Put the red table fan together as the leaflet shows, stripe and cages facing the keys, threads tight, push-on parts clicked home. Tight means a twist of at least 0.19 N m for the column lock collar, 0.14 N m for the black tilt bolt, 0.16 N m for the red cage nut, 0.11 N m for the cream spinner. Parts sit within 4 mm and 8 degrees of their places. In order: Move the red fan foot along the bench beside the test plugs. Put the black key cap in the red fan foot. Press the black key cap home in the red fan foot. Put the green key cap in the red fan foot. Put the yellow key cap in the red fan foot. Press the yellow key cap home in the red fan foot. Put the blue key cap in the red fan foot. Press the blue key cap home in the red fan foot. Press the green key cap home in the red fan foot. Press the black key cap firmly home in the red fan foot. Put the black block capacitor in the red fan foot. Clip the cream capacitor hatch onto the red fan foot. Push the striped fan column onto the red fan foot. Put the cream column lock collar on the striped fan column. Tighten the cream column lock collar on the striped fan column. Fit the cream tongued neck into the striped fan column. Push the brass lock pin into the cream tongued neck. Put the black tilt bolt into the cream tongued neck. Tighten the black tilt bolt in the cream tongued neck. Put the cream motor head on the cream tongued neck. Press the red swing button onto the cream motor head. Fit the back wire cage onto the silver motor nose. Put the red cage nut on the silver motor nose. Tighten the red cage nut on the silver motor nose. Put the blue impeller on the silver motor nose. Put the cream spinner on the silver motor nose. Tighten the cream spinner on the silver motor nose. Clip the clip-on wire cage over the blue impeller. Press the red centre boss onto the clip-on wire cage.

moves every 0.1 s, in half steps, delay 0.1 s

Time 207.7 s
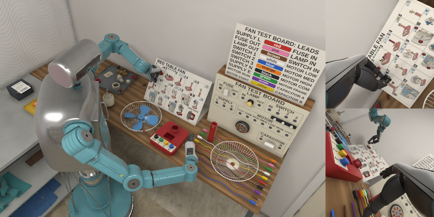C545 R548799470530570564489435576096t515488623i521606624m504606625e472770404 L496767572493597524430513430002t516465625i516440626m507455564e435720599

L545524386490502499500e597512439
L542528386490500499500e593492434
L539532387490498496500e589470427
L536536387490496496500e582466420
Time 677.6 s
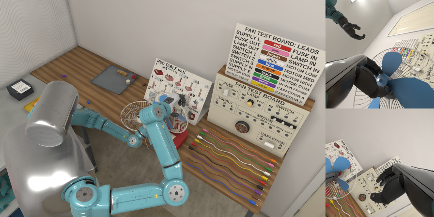C545 R522705450543585530538453579034t515523625i521571625m504571626e515720363 L512755490563498577469591528036t515483624i521432625m504431625e408768492

L500500497
L501500499t501484497i500508498m500506498
Lt500495500i500503500m500502500
L500500500t500501500i500499500m500499500
Lt500501500i500499500m500499500
Lt500501500i500498500m500498500
Lt500502500i500497500m500497500
Lt500505500i500492500m500493500
Lt500507500i500486500m500489500
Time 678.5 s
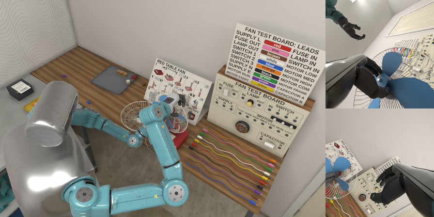C545 R522705450543585530538453579034t515523625i521571625m504571626e515720363 L512755490563498577469591528043t515486624i521429625m504428626e408768492

Lt500504500i500489500
Lt500500501i500495500m500495499
Lt500498500
hold
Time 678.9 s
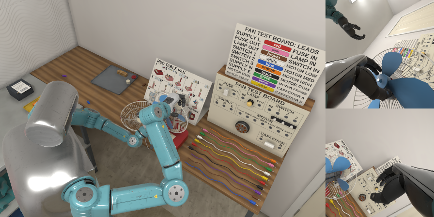C545 R522705450543585530538453579034t515523625i521571625m504571626e515720363 L512755490563498577469591528057t515490624i521417625m504418625e408768492

hold
L481500477
L461502454t500497500i500503500m500503500
L448504447t500495500i500505500m500505500
L442508460500498500500t500495500i500505500e469516498
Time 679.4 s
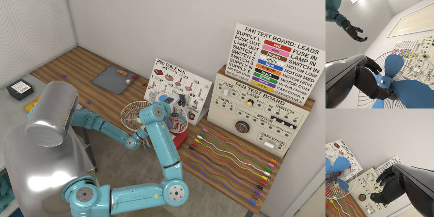C545 R522705450543585530538453579034t515523625i521571625m504571626e515720363 L507755484563498577468591528053t515488624i521419625m504419625e404771491

L432518500492494503500t500498500i500501500m500500501e452512513
L424528541483490506500t500492500i500505500m500502500e434510524
L422532564480486506500t500499500i500501500m500501500e429506527
L429532568479486505500t500493499i500505499m500504499e433498525
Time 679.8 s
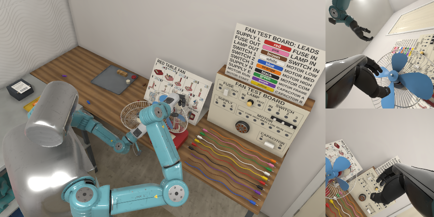C545 R522705450543585530538453579034t515523625i521571625m504571626e515720363 L491760487559507580464591519043t515481624i521424625m504422625e391773495

L438528568479486505500t500502500i500499500m500501500e440494524
L445526566479488505500e446492524
L448526566476488505500e449488521
L448524566475486507500e450484519
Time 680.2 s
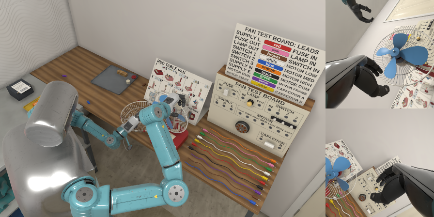C545 R522705450543585530538453579034t515523625i521571625m504571626e515720363 L478767501552522583459591501043t515482624i521424625m504424625e379771501

L448522569473486505500e451482520
L446524573472486507500e451478523
L444526582466484507500e450470525
L440528589464482507500e449462526
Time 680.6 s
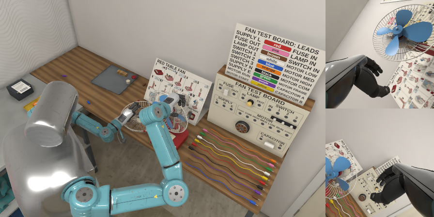C545 R522705450543585530538453579034t515523625i521571625m504571626e515720363 L466773517542542581456587478044t515483624i521424625m504424625e367766506

L436528596459480509500e449452529
L436530599455478510500e449446529
L436530602454478509500e452438529
L436530602452478511500e457432529
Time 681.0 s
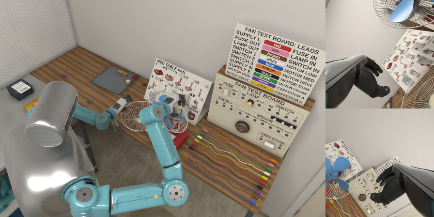C545 R522705450543585530538453579034t515523625i521571625m504571626e515720363 L452780537527568568457572446044t515483624i521424625m504424625e356754512

L436530605449478511500
L439530607449480511500
L439530607449480511500
L438530609451480509500
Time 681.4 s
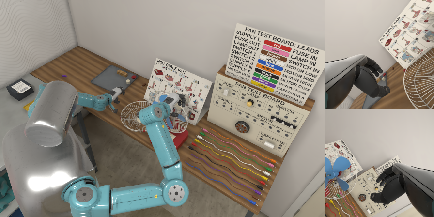C545 R522705450543585530538453579034t515523625i521571625m504571626e515720363 L437788559512590542463543418044t515483624i521424625m504424625e350741516

L438532606452480508500
L438532606455482508500
L439532604462486506500
L441532600471488505500
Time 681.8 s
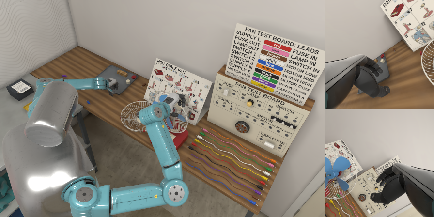C545 R522705450543585530538453579034t515523625i521571625m504571626e515720363 L424795581502599510474510404044t515483624i521424625m504424625e353738518

L448530583
L460524558496498502500
L477514531
L493506510
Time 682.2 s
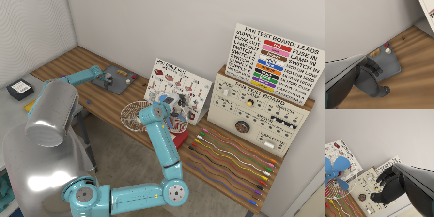C545 R522705450543585530538453579034t515523625i521571625m504571626e515720363 L414800597501600499478499403044t515483624i521424625m504424625e360741519

hold
L500500500501500501500
B501502499
B502509494
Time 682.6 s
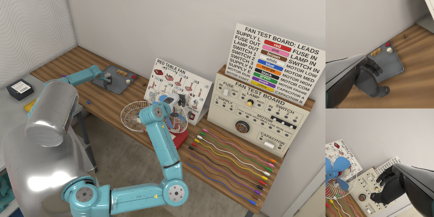C545 R522705450543585530538453579034t515523625i521571625m504571626e515720363 L413801597500600500477500403044t515483624i521424625m504424625e360741520

B504521484
B507535473
B510547465
B512554460
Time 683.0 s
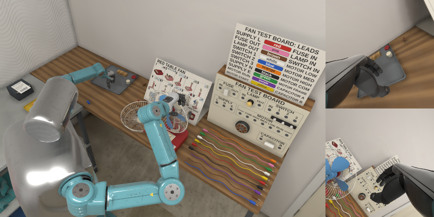C545 R521705452545585528543452577034t515523625i521571625m504571626e507720368 L422800606500600500471500404044t515483624i521424625m504424625e365741535

B512555458
B511551461
B509543467
B507532475
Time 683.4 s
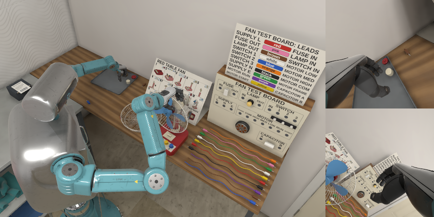C545 R519705460548585522552453571034t515523625i521571625m504571626e495720377 L440801625500600500460500408044t515483624i521424625m504424625e374741560

B504518486
hold
hold
hold
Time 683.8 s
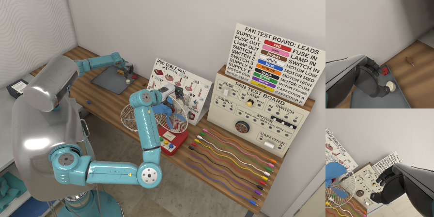C545 R519705462549585520555453569034t515523625i521571625m504571626e493720379 L446801630500600500456500410044t515483624i521424625m504424625e377741565

hold
hold
hold
hold
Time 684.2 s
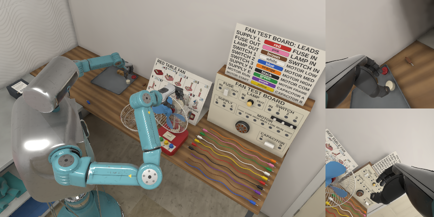C545 R519705461549585520555453569034t515523625i521571625m504571626e493720378 L446801629500600500457500410044t515483624i521424625m504424625e377741565

hold
hold
L496524504
L495548509
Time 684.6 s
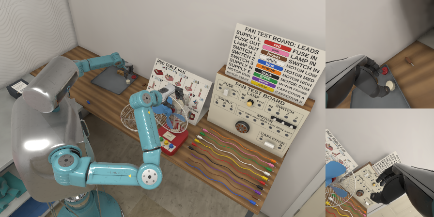C545 R519705461549585520555453569034t515523625i521571625m504571626e493720378 L445801630500600500457500410044t515483624i521424625m504424625e377741565

L495556509
L496550507
L497544503
L500536500
